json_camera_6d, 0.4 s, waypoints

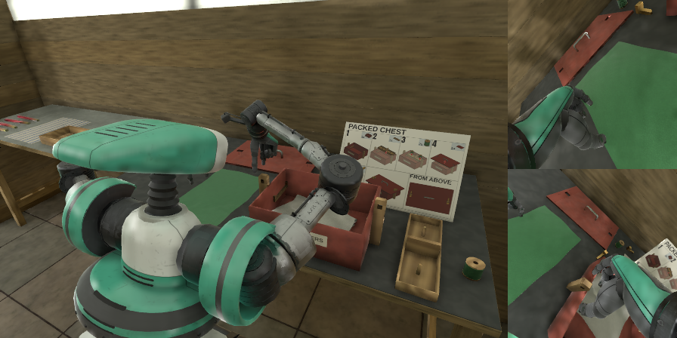R 19 -14 1066, -3 94 34, 38 -31 87, 44, tips 15 6 124, 15 87 126, 6 43 74, -10 40 66, -21 39 59. L -236 38 1338, 5 89 46, -67 37 -64, 44, tips 15 -6 124, 15 -87 125, 6 -44 74, -10 -40 66, -21 -39 59. Base. Camera 1499, -6 -88 -47
{"right": {"position": [0.019, -0.014, 1.066], "rotation": [-0.925, -0.158, 0.347, 0.379, -0.305, 0.873], "gripper": 0.044, "thumb": [0.015, 0.006, 0.124], "index": [0.015, 0.087, 0.126], "middle": [0.006, 0.043, 0.074], "ring": [-0.010, 0.040, 0.066], "little": [-0.021, 0.039, 0.059]}, "left": {"position": [-0.236, 0.038, 1.338], "rotation": [0.740, 0.279, -0.613, -0.671, 0.369, -0.643], "gripper": 0.044, "thumb": [0.015, -0.006, 0.124], "index": [0.015, -0.087, 0.125], "middle": [0.006, -0.044, 0.074], "ring": [-0.010, -0.040, 0.066], "little": [-0.021, -0.039, 0.059]}, "base": [0.000, 0.000, 0.000]}

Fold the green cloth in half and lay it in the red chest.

{"right": {"position": [-0.057, 0.016, 1.184], "rotation": [-0.925, -0.140, 0.354, 0.380, -0.400, 0.834], "gripper": 0.044, "thumb": [0.015, 0.007, 0.125], "index": [0.015, 0.087, 0.126], "middle": [0.006, 0.044, 0.074], "ring": [-0.010, 0.040, 0.066], "little": [-0.021, 0.039, 0.059]}, "left": {"position": [-0.236, 0.038, 1.338], "rotation": [0.740, 0.278, -0.613, -0.671, 0.369, -0.642], "gripper": 0.045, "thumb": [0.015, -0.006, 0.124], "index": [0.016, -0.088, 0.125], "middle": [0.006, -0.043, 0.074], "ring": [-0.010, -0.040, 0.066], "little": [-0.022, -0.040, 0.059]}, "base": [0.000, 0.000, 0.000]}
